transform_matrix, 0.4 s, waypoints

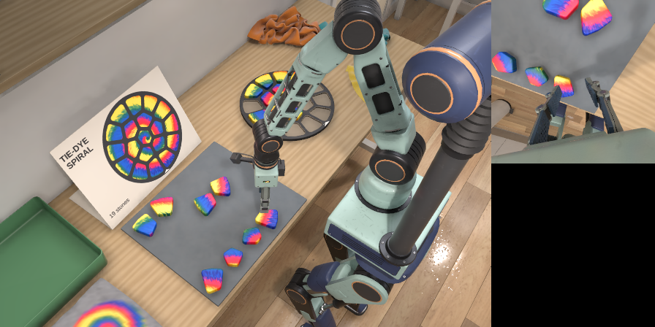R 307 148 80, 0 0 -100, 63 -78 0, 59. Base. Camera -95 760 1224, 36 -47 -80, -79 -61 0
matrix: 0.777 0.630 -0.002 0.307 0.630 -0.777 -0.004 0.148 -0.004 0.001 -1.000 0.080; gripper: 0.059
base: 0.000 0.000 0.000

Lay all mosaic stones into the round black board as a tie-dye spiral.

matrix: 0.640 0.769 -0.006 0.278 0.769 -0.640 0.006 0.226 0.001 -0.008 -1.000 0.069
